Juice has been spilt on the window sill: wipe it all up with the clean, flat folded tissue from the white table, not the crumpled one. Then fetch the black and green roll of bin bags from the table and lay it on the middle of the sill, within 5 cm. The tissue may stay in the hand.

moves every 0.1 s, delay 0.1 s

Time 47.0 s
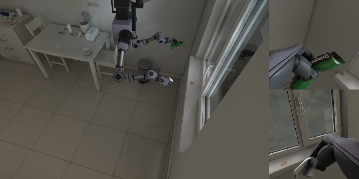C551 R585799517575563519548467419000t516530624i520542623m505539621r489547622l472548609e454790529 L620801671575556463448515416014t516471625i521443626m505442625r489447622l471447609e498812689

R537508505491495514500
R537509504490494515500
R538509504490494515500
R538508504490495515500
R537508504490495514500
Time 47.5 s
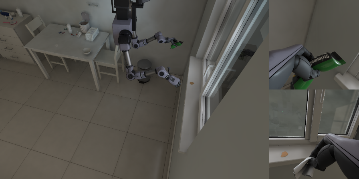C551 R604804519554583514565470430000t516530624i520543623m505539621r489547622l472548609e485802546 L620801671575556464448515416014t516471625i521443626m505442625r489447622l471447609e498812689

R537508504490495514500
R537509503490495514500
R537509503490495514500
R538509504490495515500
R537509504490495515500
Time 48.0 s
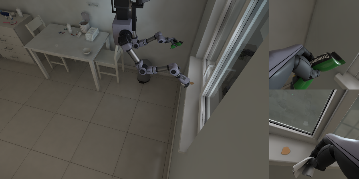C551 R624810521528596503578479442000t516531624i520543623m505539621r489547622l472548609e515795560 L620801671575556464448515416014t516471625i521443626m505442625r489447622l471447609e498812689

R536509504490495514500
R524506502493496509500
R509502500
hold
hold
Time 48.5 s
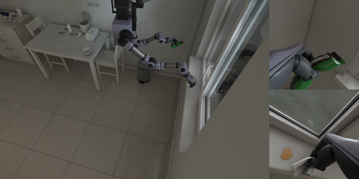C551 R635813522512599494585487449000t516531624i520543623m505539621r489547622l472548609e534781566 L620801671575556463448515416014t516471625i521443626m505442625r489447622l471447609e498812689

R501500500
R501500500499500500500
hold
hold
hold
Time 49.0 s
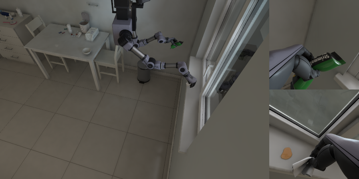C551 R636813522512599493585486449000t516531624i520543623m505539621r489547622l472548609e534781567 L620801671575556463448515416014t516471625i521443626m505442625r489447622l471447609e498812689

hold
hold
hold
hold
hold
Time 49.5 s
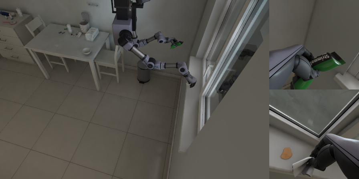C551 R636813522512599493585486449000t516531624i520543623m505539621r489547622l472548609e534781567 L620801671575556463448515416014t516471625i521443626m505442625r489447622l471447609e498812689

hold
hold
hold
R500500500
hold
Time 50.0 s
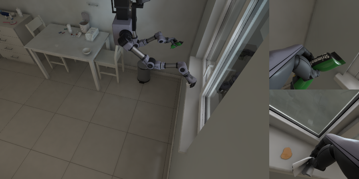C551 R635813522512599493585486449000t516531624i520543623m505539621r489547622l472548609e534781567 L620801671575556463448515416014t516471625i521443626m505442625r489447622l471447609e498812689

hold
hold
hold
hold
hold
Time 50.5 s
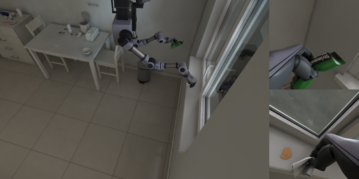C551 R635813522512599493585486449000t516531624i520543623m505539621r489547622l472548609e534781567 L620801671575556463448515416014t516471625i521443626m505442625r489447622l471447609e498812689

hold
hold
hold
hold
hold
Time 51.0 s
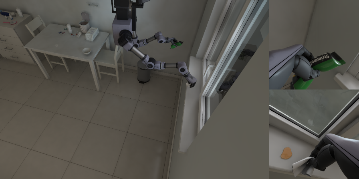C551 R635813522512599493585486449000t516531624i520543623m505539621r489547622l472548609e534781567 L620801671575556463448515416014t516471625i521443626m505442625r489447622l471447609e498812689

hold
hold
hold
hold
hold
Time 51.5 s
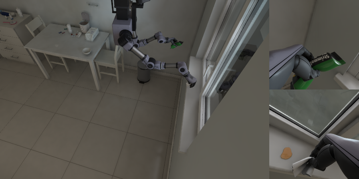C551 R635813522512599493585486449000t516531624i520543623m505539621r489547622l472548609e534781567 L620801671575556463448515416014t516471625i521443626m505442625r489447622l471447609e498812689

hold
hold
hold
hold
hold
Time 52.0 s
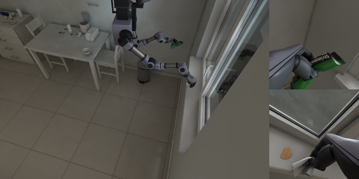C551 R635813522512599493585486449000t516531624i520543623m505539621r489547622l472548609e534781567 L620801671575556463448515416014t516471625i521443626m505442625r489447622l471447609e498812689

hold
hold
hold
hold
hold
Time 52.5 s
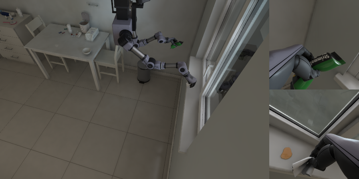C551 R635813522512599493585486449000t516531624i520543623m505539621r489547622l472548609e534781567 L620801671575556463448515416014t516471625i521443626m505442625r489447622l471447609e498812689

hold
hold
hold
hold
hold
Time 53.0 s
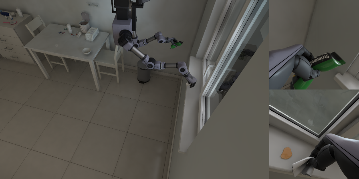C551 R635813522512599493585486449000t516531624i520543623m505539621r489547622l472548609e534781567 L620801671575556463448515416014t516471625i521443626m505442625r489447622l471447609e498812689

hold
hold
hold
hold
R507503503499494498500
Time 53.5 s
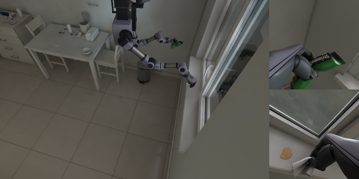C551 R635813522512599493585486449000t516531624i520543623m505539621r489547622l472548609e534781567 L620801671575556463448515416014t516471625i521443626m505442625r489447622l471447609e498812689

R515506506499488496500
R518507506498486495500
R517507506498486495500
R515511507499487495500
R514514507499490495500
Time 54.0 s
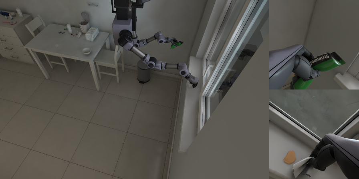C551 R643817525520598493593479469000t516531624i520543623m505539621r489547622l472548609e536778566 L620801671575556463448515416014t516471625i521443626m505442625r489447622l471447609e498812689

R510517507499494497500
R506516506
R504515504500499499500
R502511503
R500511505500500499500
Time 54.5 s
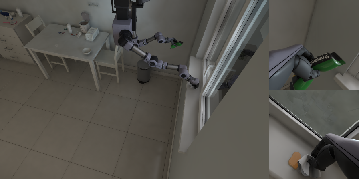C551 R648823527525597494594474477000t516531624i520543623m505539621r489547622l472548609e539774566 L620801671575555463448515416014t516471625i521443626m505442625r489447622l471447609e498812689

R499512508
R499512509
R498511510
R498511510500501500500
R498511510
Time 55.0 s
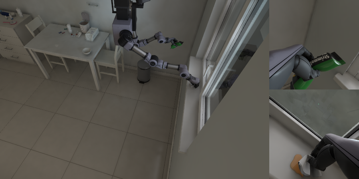C551 R650823529526596493594473477000t516531624i520543623m505540621r489547622l472548609e540774568 L620801671575555463448515416014t516471625i521443626m505442625r489447622l471447609e498812689

R498511510501500500500
R498511510501500500500
R498511510500500500500
R498511510500500500500
R498511510
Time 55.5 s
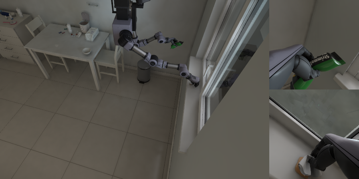C551 R651823533528596493593471477000t516531624i520543623m505540621r489547622l472548609e540775570 L620801671575555463448515416014t516471625i521443626m505442625r489447622l471447609e498812689

R498511510501500500500
R498511510501500499500
R498511510
R498511510
R498511510
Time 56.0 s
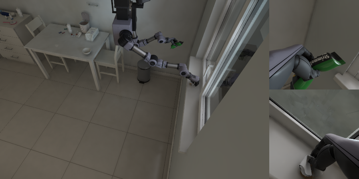C551 R651823536529595493593470478000t516531624i520543623m505540621r489547622l472548609e539776571 L620801671575555463448515416014t516471625i521443626m505442625r489447622l471447609e498812689

R498511511500501500500
R498511510
R498511510501500500500
R498511510501500500500
hold
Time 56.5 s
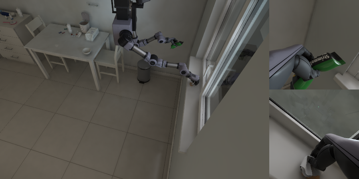C551 R652823539530595492592469477000t516531624i520543623m505540621r489547622l472548609e539776573 L620801671575555463448515416014t516471625i521443626m505442625r489447622l471447609e498812689

hold
hold
hold
hold
hold
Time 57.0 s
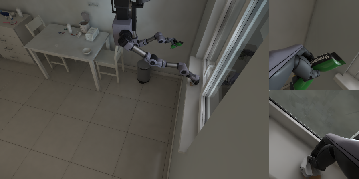C551 R653823539530595492592469477000t516531624i520543623m505540621r489547622l472548609e539777574 L620801671575555463448515416014t516471625i521443626m505442625r489447622l471447609e498812689

hold
R500508505500500498500
R502505504499500496500
R501503499500500496500
R499503492500500497500
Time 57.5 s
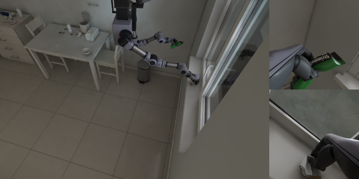C551 R653823540534594491591465478000t516531624i520543623m505540621r489547622l472548609e539777574 L620801671575556463448515416014t516471625i521443626m505442625r489447622l471447609e498812689

R497503488499501497500
R496503487
R495503487500500499500
R495503487500500499500
R495503487
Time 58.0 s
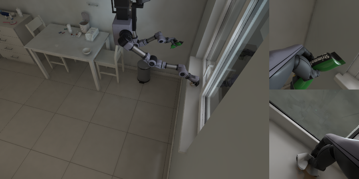C551 R653822534537592491590462478000t516531624i520543623m505540621r489547622l472548609e538778571 L620801671575556463448515416014t516471625i521443626m505442625r489447622l471447609e498812689

R495503487499500499500
R494503487
R493503488500500499500
R491503491500500498500
R488503494499500498500
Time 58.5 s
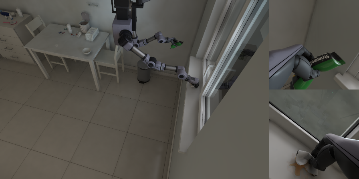C551 R650822528539591491589459478000t516531624i520543623m505540621r489547622l472548609e536779568 L620801671575556463448515416014t516471625i521443626m505442625r489447622l471447609e498812689

R487503499499500498500
R488503504499500498500
R492503508500500498500
R496503511500500498500
R500503513
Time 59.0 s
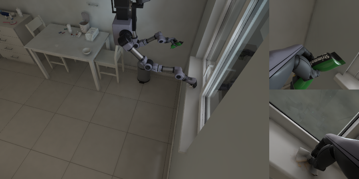C551 R646822529543589489587455479000t516531624i520543623m505540621r489547622l472548609e529787568 L620801671575556463448515416014t516471625i521443626m505442625r489447622l471447609e498812689

R502503514500500499500
R502503514500500498500
R502503513
R502503513500500499500
R503503513500500499500
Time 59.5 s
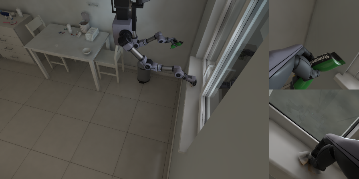C551 R647822536546588489586453479000t516531624i520543623m505540621r489547622l472548609e528789572 L620801671575556463448515416014t516471625i521443626m505442625r489447622l471447609e498812689

R503503514500500498500
R503503513
R504503510500501498500
R506503506500501498500
R505503499500500498500
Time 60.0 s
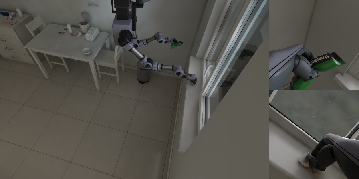C551 R650822541549586488584450479000t516531624i520543623m505540621r489547622l472548609e529789576 L620801671575556463448515416014t516471625i521443626m505442625r489447622l471447609e498812689

R503503493
R499503488499500499500
R496503487
R495503487
R495503487500500499500
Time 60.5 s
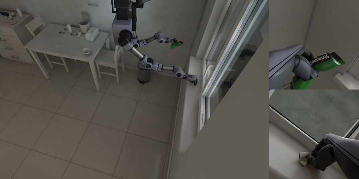C551 R651822538551585487583448480000t516531624i520544623m505540621r489547622l472548609e530788574 L620801671575556463448515416014t516471625i521443626m505442625r489447622l471447609e498812689

R495503487
R495503487
R495502487
R495502487499500500500
R495502487499500499500
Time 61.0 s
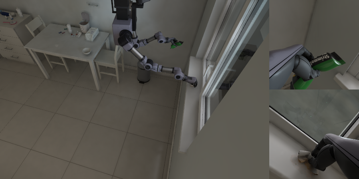C551 R649822531552585488582447480000t516531624i520544623m505540621r489547622l472548609e528788570 L620801671575556463448515416014t516471625i521443626m505442625r489447622l471447609e498812689

R495500488
R494485487
R491469487
R482469483
R473480480
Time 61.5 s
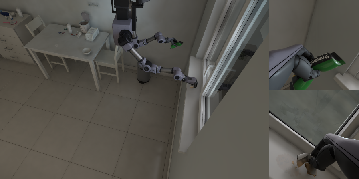C551 R645814524553584487581445480000t516531624i520544623m505540621r489547622l472548609e525789565 L620801671575556463448515416014t516471625i521443626m505442625r489447622l471447609e498812689

R479492487
R493497496
hold
hold
hold
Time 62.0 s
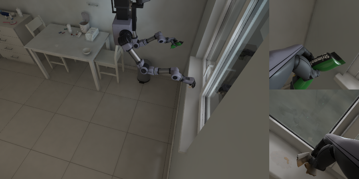C551 R638810519553584487582446480000t516531624i520544623m505540621r489547622l472548609e518793560 L620801671575556463448515416014t516471625i521443626m505442625r489447622l471447609e498812689

hold
hold
hold
hold
hold
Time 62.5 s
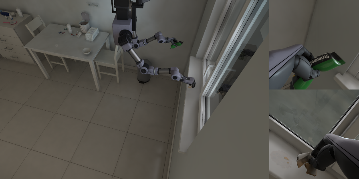C551 R638810519553584487582446480000t516531624i520544623m505540621r489547622l472548609e518793560 L620801671575556463448515416014t516471625i521443626m505442625r489447622l471447609e498812689

hold
hold
hold
hold
hold
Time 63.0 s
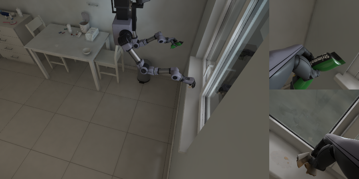C551 R638810519553584487582446480000t516531624i520544623m505540621r489547622l472548609e518793560 L620801671575556463448515416014t516471625i521443626m505442625r489447622l471447609e498812689

hold
hold
hold
hold
hold
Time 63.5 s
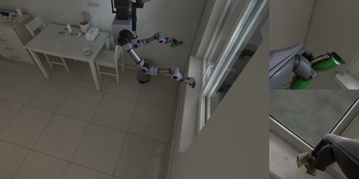C551 R638810519553584487582446480000t516531624i520544623m505540621r489547622l472548609e518793560 L620801671575556463448515416014t516471625i521443626m505442625r489447622l471447609e498812689

hold
hold
hold
hold
hold
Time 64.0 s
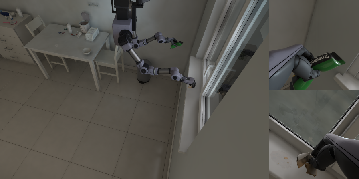C551 R638810519553584487582446480000t516531624i520544623m505540621r489547622l472548609e518793560 L620801671575556463448515416014t516471625i521443626m505442625r489447622l471447609e498812689

hold
hold
hold
hold
hold
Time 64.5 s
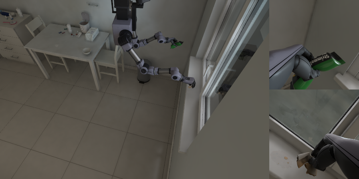C551 R638810519553584487582446480000t516531624i520544623m505540621r489547622l472548609e518793560 L620801671575556463448515416014t516471625i521443626m505442625r489447622l471447609e498812689

hold
hold
hold
hold
hold
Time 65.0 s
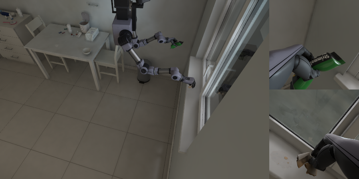C551 R638810519553584487582446480000t516531624i520544623m505540621r489547622l472548609e518793560 L620801671575556463448515416014t516471625i521443626m505442625r489447622l471447609e498812689

hold
hold
hold
R511506505499502505500
R521512510497504511500
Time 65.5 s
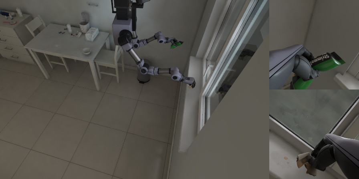C551 R638811519552585486582447480000t516531624i520544623m505540621r489547622l472548609e518793560 L620801671575556463448515416014t516471625i521443626m505442625r489447622l471447609e498812689

R524514513496504512500
R520516512496503511500
R512517509497502508500
R506515507498501504500
R502513504498501502500
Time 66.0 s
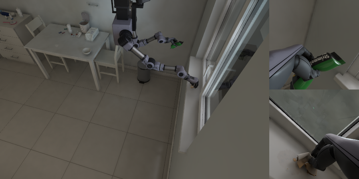C551 R647819525535591479589461478000t516531624i520544623m505540621r489547622l472548609e533783568 L620801671575556463448515416014t516471625i521443626m505442625r489447622l471447609e498812689

R501511504499501502500
R502506506
R503503508
R503503509
R502503509500500500500
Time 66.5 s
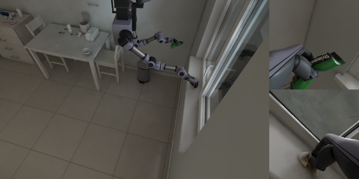C551 R649822527533592478590462478000t516531624i520544623m505540621r489547622l472548609e535781570 L620801671575556463448515416014t516471625i521443626m505442625r489447622l471447609e498812689

R502503510
R502503510
R502503510
R502503510
R502503510
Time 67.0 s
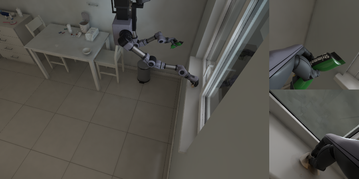C551 R650822532533592478590462478000t516531624i520544623m505540621r489547622l472548609e536780573 L620801671575556463448515416014t516471625i521443626m505442625r489447622l471447609e498812689

R502503510
R500503510500500498500
R497503508501499496500
R495503502501499495500
R494503497501499495500
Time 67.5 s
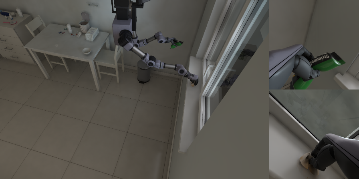C551 R651822536537590478589459478000t516532624i520544623m505540621r489547622l472548609e535782575 L620801671575556463448515416014t516471625i521443626m505442625r489447622l471447609e498812689

R494503493
R495503490500500498500
R496503490
R496503490
R496503490
